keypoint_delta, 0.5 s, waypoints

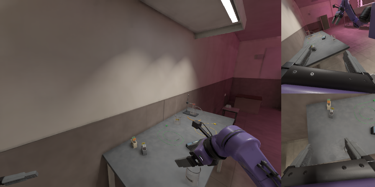R 192 356 375, -39 73 56, 76 -9 65, 94. L -339 363 232, 91 7 41, 34 43 -83, 94. Base. Camera 1487, 0 23 97, 100 0 0

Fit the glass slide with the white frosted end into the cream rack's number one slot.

R470508540541490545463501469 L500500500
